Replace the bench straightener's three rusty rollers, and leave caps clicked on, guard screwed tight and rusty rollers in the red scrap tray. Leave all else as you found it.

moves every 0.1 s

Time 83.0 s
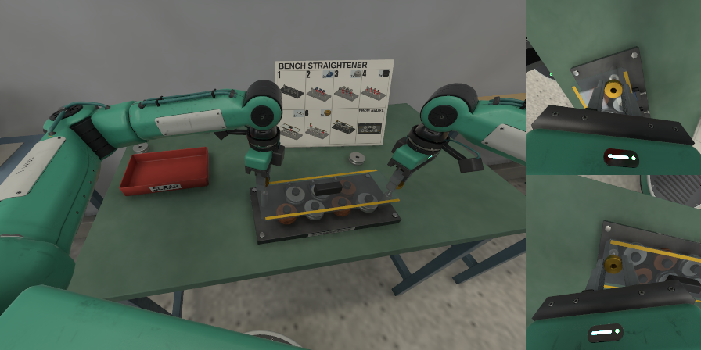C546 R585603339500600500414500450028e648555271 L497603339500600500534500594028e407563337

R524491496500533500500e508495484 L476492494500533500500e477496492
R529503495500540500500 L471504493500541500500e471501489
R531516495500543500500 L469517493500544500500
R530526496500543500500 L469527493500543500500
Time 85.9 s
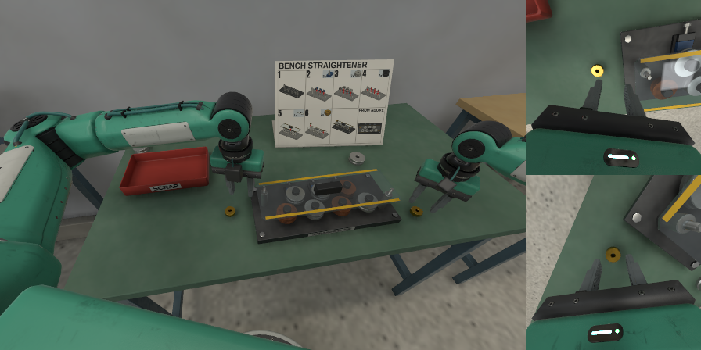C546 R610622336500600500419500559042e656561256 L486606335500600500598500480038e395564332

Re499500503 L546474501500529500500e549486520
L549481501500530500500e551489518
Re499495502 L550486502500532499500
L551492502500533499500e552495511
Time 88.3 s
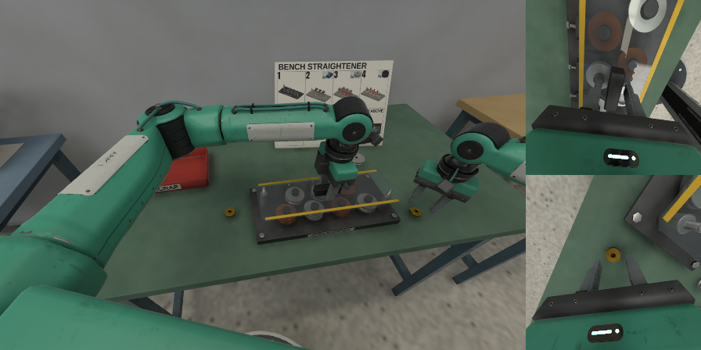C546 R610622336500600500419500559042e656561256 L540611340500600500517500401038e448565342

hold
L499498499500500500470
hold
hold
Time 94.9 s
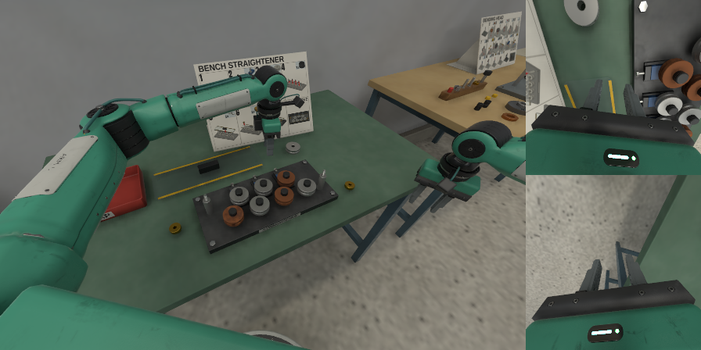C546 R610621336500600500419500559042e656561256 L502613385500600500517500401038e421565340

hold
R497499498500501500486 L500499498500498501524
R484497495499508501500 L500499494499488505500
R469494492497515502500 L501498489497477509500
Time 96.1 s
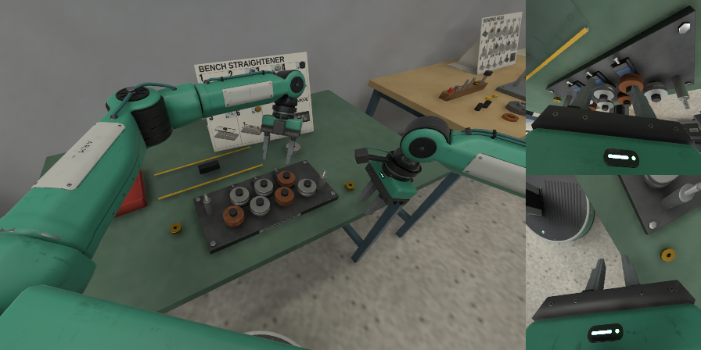C546 R563614331481598500497500600028e646561274 L508611368490588454597499478062e436558342

R444489510500536508500 L512496479483460501500e484520499
R445488512501536508500 L512495481483461499500e476518498
R447489517503537508500 L511496485485467497500
R450489522504537507500 L509496489489474496500
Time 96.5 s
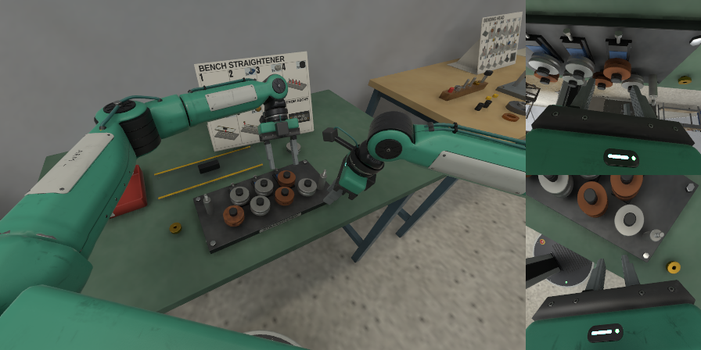C546 R540610336474595515549500587028e637561287 L514609360521574437595500532062e427565341

R455488527505536506500 L505497493494485498500
R460489531506535506500
R468491528505529505500
R478493520504521503500
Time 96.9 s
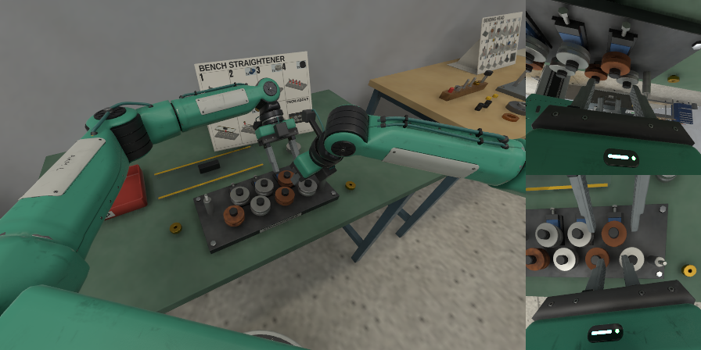C546 R523606348478592534584500554028e622560300 L515609359531571436590501544062e423567340

R488495510503512501500
hold
R501499499
hold
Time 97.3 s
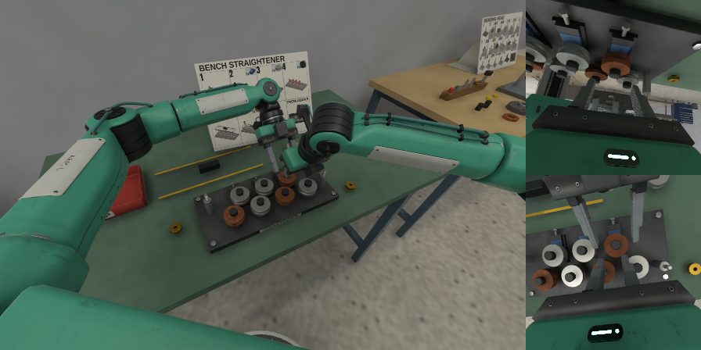C546 R520605351481591538589500545028e618560303 L515609359531571436590500544062e423567340

hold
hold
L500499499
R501500499 L501500499
hold
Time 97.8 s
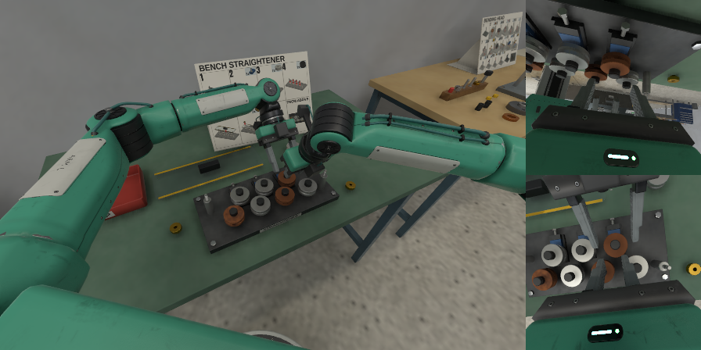C546 R520605351481591538589500545028e619560303 L516609359531571436590500544062e423567340

hold
hold
R498505508500501500500 L499506497
R496511516 L499514496500500499500
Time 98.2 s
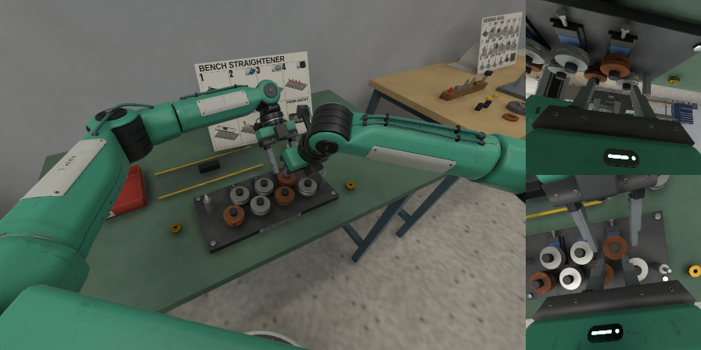C546 R520607354481591538590500544028e618560304 L515611358531571436590500544062e423568341

R496515516500501500500 L499518497
R496517512e493507504 L500517498
R496517508 L501516498
R497515506 L500514498
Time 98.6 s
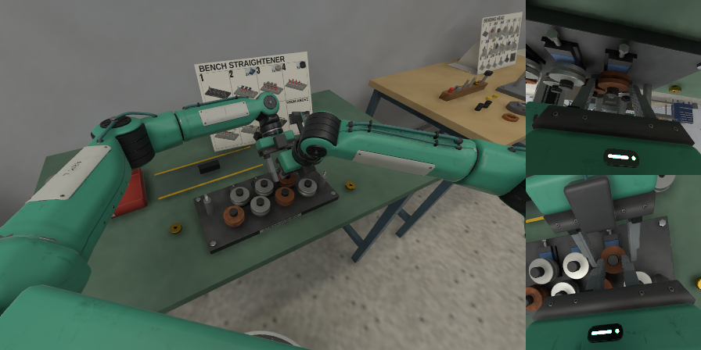C546 R518614359482591538590500544028e615564305 L516619358532570436590500544062e423572340

R498509503 L499509499
hold
hold
R500499498500500500480 L500498499501500500478
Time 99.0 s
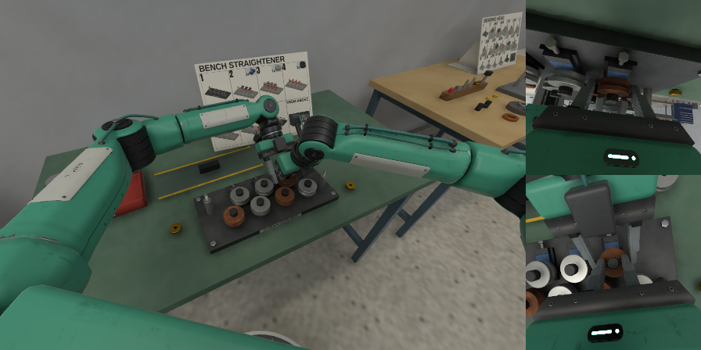C546 R518616360482591538590500544028e614565305 L515620358532570436590500544060e423573339

hold
L500499499
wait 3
L500500499
R500499499
R500494499
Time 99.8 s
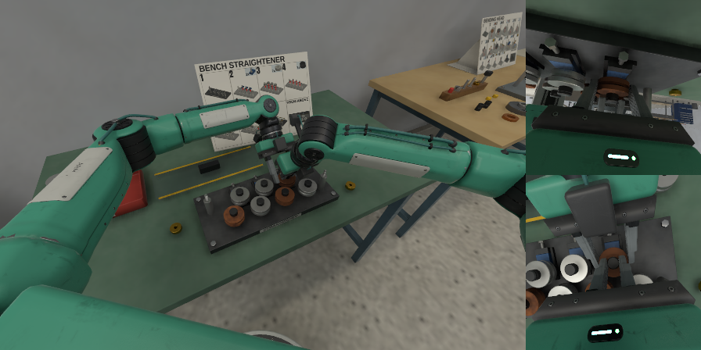C546 R518616360482591538590500544020e614565305 L515620358532571437590499544053e423573340

R501487498
R503476493
R508472488
R520473486
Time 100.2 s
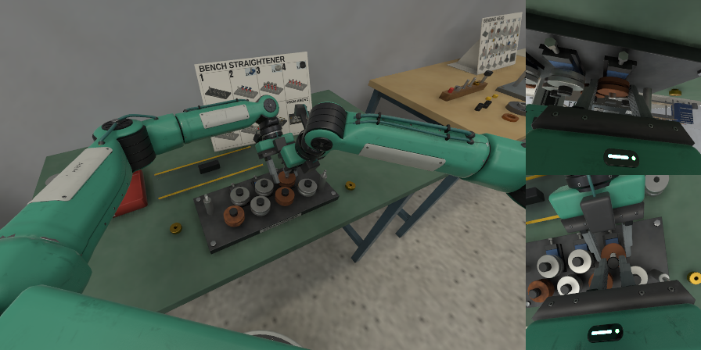C546 R520606356482591538590500544020e616561304 L515620358532571437590499544053e423573340

R534478486e530489479 L500499499
R544485487e535491473 L500492499
R546491489 L500484499e502491502
R539494491 L500475499e501486502
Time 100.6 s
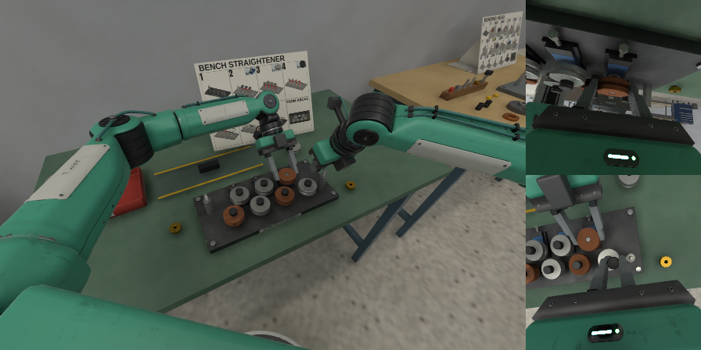C546 R538601352481590538590500544020e630557293 L515616358531571437590499544053e422572340

R529496493 L500472499
R516499496 L499474499
R505499498 L499479499
L499488499
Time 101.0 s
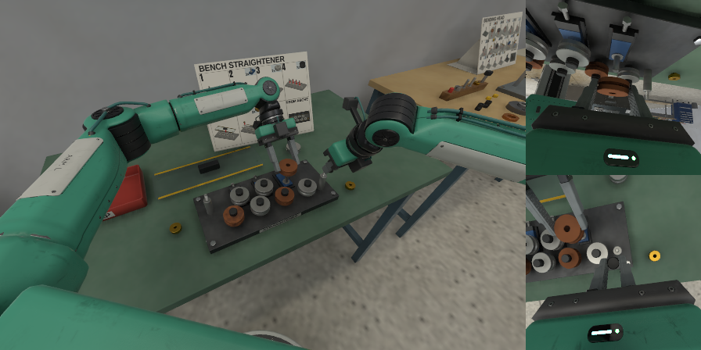C546 R544600351481591538590500544020e636557287 L515607358532571437590499544053e422567340

hold
hold
hold
L485494497499499500500
L470491496
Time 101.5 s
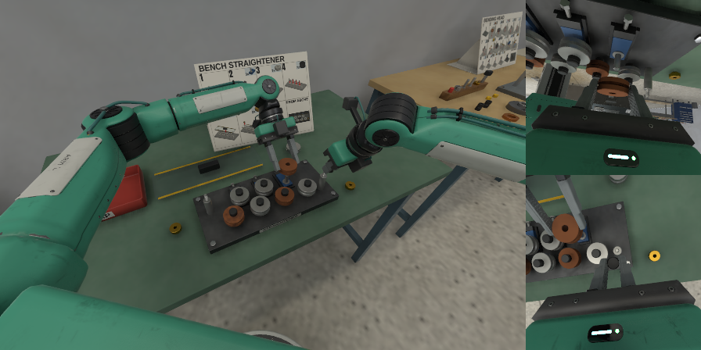C546 R544600351481591538590500544020e636557287 L513606357532571437590500545053e419566340

L456490495500498500500e461495491
L450491494500497500500e455496487
L446493494500496500500e453499484
L447496494499497500500e456498482
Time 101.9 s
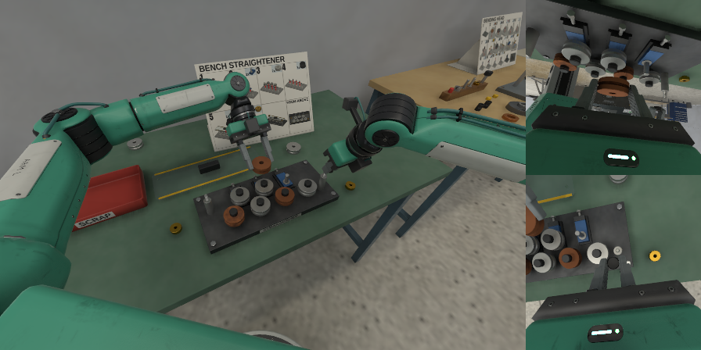C546 R544600351482591538590500544020e636557288 L494604355534571439587500549053e401565334

L447498494499497500500
L447498494499497500500
L447499493500497500500
L447499494500497500500
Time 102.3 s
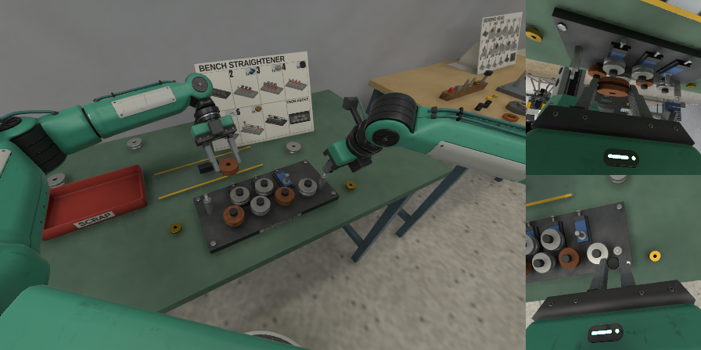C546 R544600351482591538590500544020e636557287 L471603352537571440585500553053e382564323

L447499494499497500500
L447499494499497500500e468496473
L447499493500497500500e469495471
L448499493500497500500e473495473
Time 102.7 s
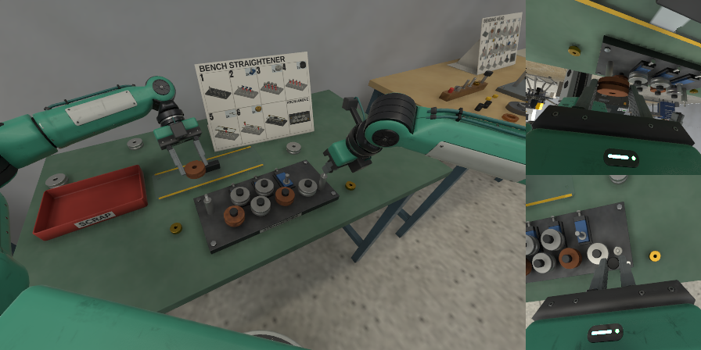C546 R544600351482591538590500544020e637557288 L452604350540570441583500556053e367563311

L448500493500497500500
L449499494500497500500
L448498494500497501500
L448499493499497501500
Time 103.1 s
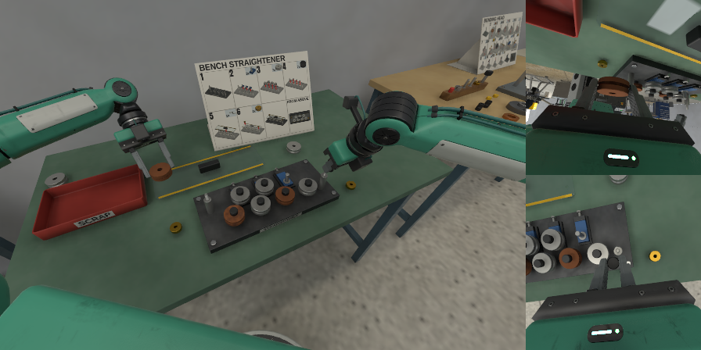C546 R544600351482591538590500544020e637557288 L426603347543571444580500561053e357561298

L449500493499497500500
L449502493500498500500
L452508494500498500500
L457514494500497500500
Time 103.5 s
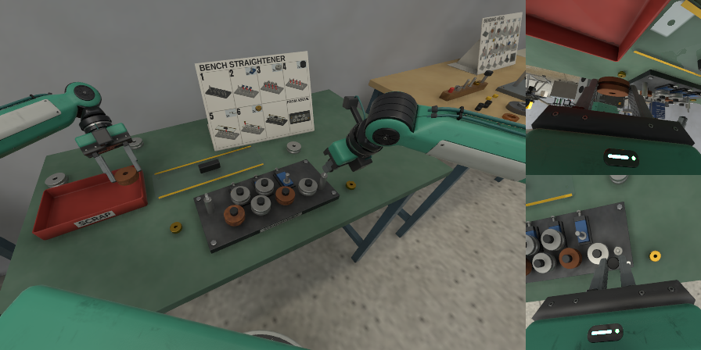C546 R544600351482591538590500544020e637557288 L405605344545570445577500564053e350561287

L466516495
L475514496500499501500e497498494
L488508498
hold
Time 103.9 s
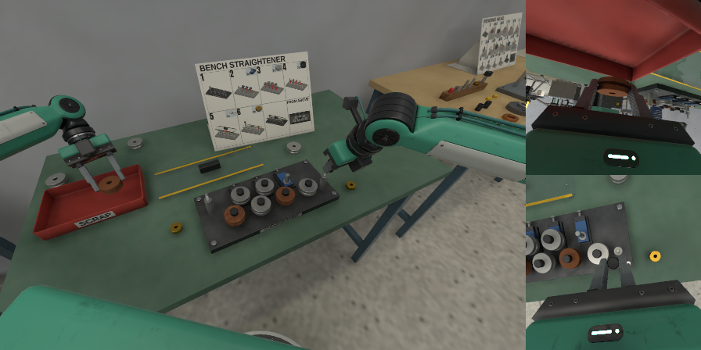C546 R545600351482591538590500544020e637557288 L394612342546570446576501566053e349561282

L501498499
hold
hold
hold
L502497499
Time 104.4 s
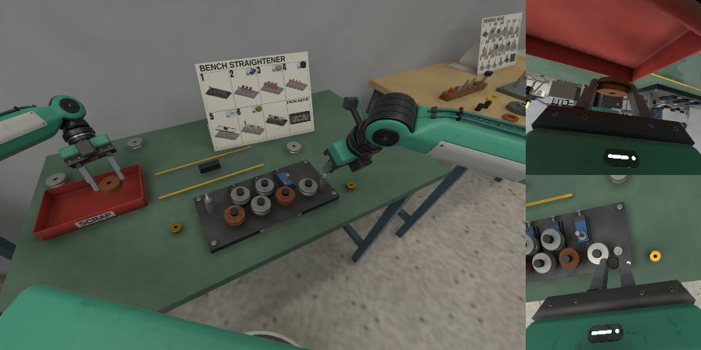C546 R545600351482591538590500544020e637557288 L393612342546570446576501565053e348561282

hold
L502497499
hold
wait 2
L503510498500499500500
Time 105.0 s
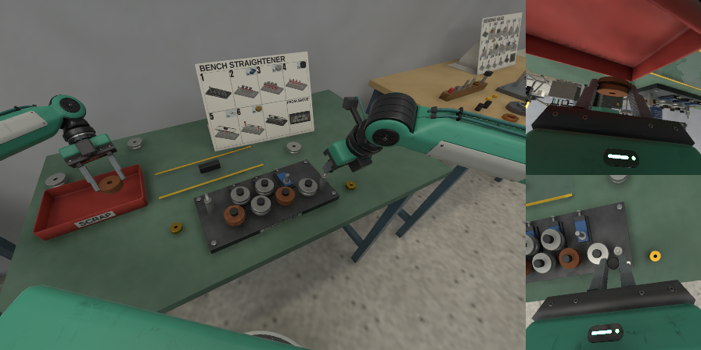C546 R544600351482591538590500544020e637557288 L394612342546570446576501565053e348561283

L505523497501499500500
L505531497
L502531498
L501524498
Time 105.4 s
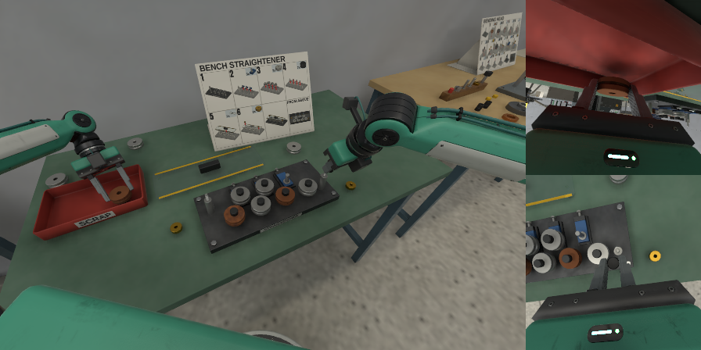C546 R544600351482591538590500544020e637557288 L395622342547571447575500566053e349564284

L500516499
L501506499
L501501499
hold
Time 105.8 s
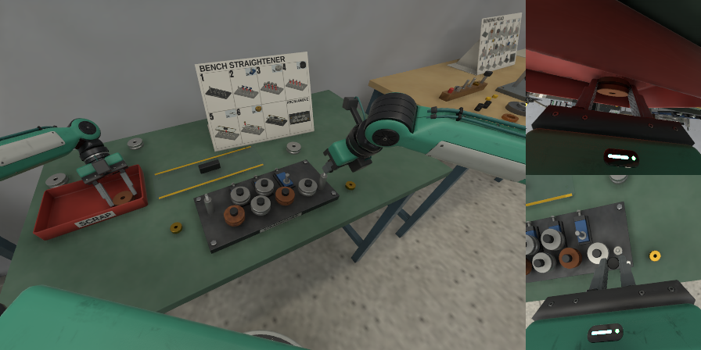C546 R544600351482591538590500544020e637557288 L395628342547571447575500566053e349565285

hold
L501502499500500500514
L501502499500500500511
hold
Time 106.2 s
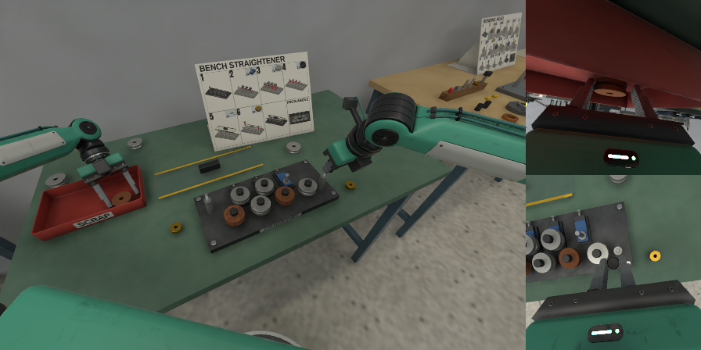C546 R544600351482591538590500544020e637557288 L395628342547570446575500566064e349565285

L500501498501500500500
L500494498
L501481498
L503469499501500500508
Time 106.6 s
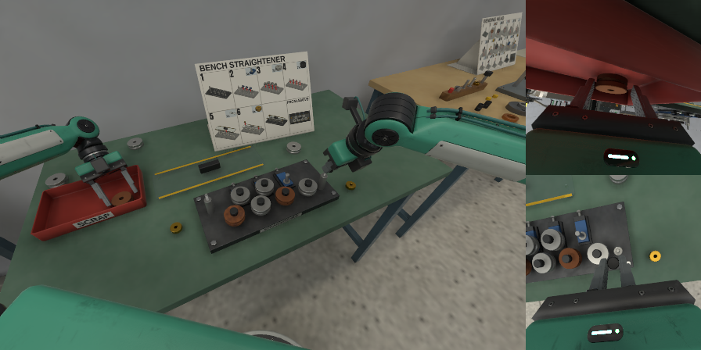C546 R544600351482591538590500544020e637557288 L395625342547571447575500566064e349564284

L506464501501500501500
L517471506502501502500
L532483513504502503500
L544494519506503504500e514499527
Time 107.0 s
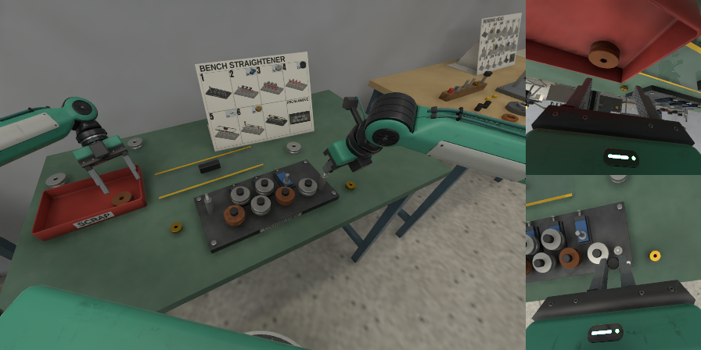C546 R545600351482591538590500544020e637557288 L402614345544574449576500565072e350563286

L550499522506503505500
L550500522506503506500
L549501521507502505500
L550501521507502505500
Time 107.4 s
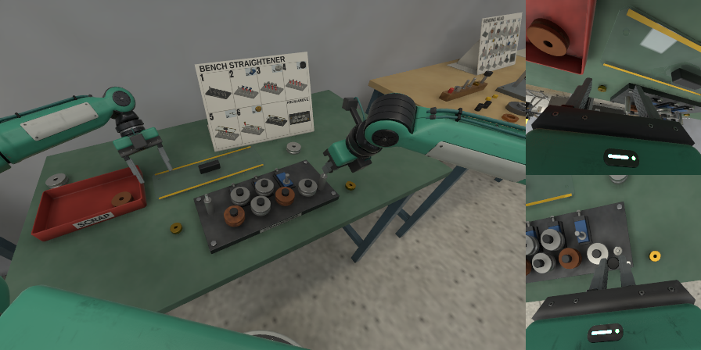C546 R544600351482591538590500544020e637557288 L423615355536581454579500562072e358563300

L549501521507503505500
L550501522507503505500e532497536
L550501521507502505500e534498534
L550500521508502505500e536498533
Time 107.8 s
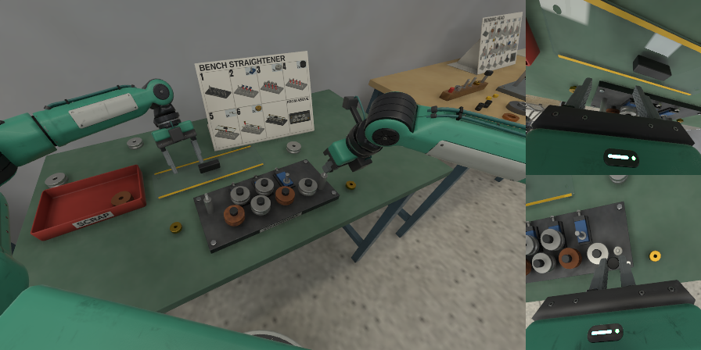C546 R544600351482591538590500544020e637557288 L443615365527588461581501558072e371563315

L549501521508503504500
L548501522508503504500
L549500522507503504500
L550501521507503505500
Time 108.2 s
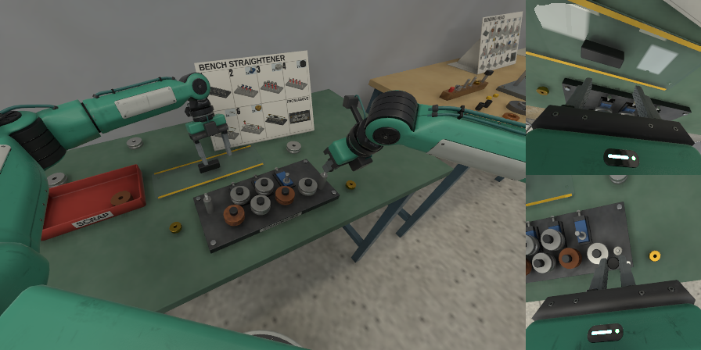C546 R544599351482591538590500544020e636557288 L464615376520593469584500555072e388562327

L550501521508502505500
L550501522508502504500e549494521
L548500522508503504500
L549500522508503504500
